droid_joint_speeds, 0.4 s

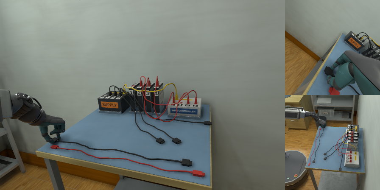R joints -31 69 39 -27 -39 48, 576 270 15, -1 3 -100, 100 -1 -1, 3, tips 14 32 122, 15 67 123, 7 33 78, -8 29 70, -17 31 62. Torso joints 700. Base. Camera 121 -329 386, 88 35 -31, 34 -94 -9

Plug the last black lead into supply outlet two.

[0.27, -0.12, -0.047, 1.14, 0.56, -0.74, 1.00, -0.004, 0.004, -0.001, 0.001, -0.005, -0.001, 0.000, 0.001, -0.007, 0.000, 0.000, -0.003, 0.001, 0.000, -0.003, 0.000, 0.000, 0.000, 0.000]
